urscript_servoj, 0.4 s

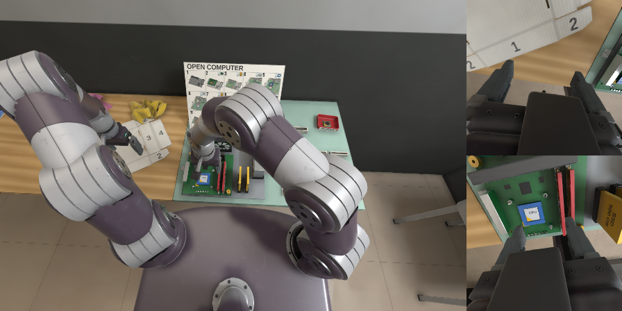R joints -48 31 33 86 0 30 48, 330 117 107, 0 0 -100, 1 -100 0, 66. L joints 37 23 30 94 0 32 -38, 369 426 152, 1 0 -100, 0 -100 0, 94. Torso joints 805. Base. Camera 7 7 807, 48 2 -88, 5 -100 0
servoj([-0.8431, 0.5355, 0.5797, 1.5017, 0.0071, 0.5188, 0.8319]) # right
rq_move(76) # right
servoj([0.6525, 0.4056, 0.5204, 1.6458, 0.0026, 0.5627, -0.6546]) # left
rq_move(0) # left
set_torso([0.805])
set_base([0.000, 0.000, 0.0000])

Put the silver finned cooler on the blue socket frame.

servoj([-0.6205, 0.3379, 0.6396, 1.7088, 0.0016, 0.4580, 0.6148]) # right
servoj([0.6533, 0.4063, 0.5203, 1.6450, 0.0024, 0.5623, -0.6552]) # left
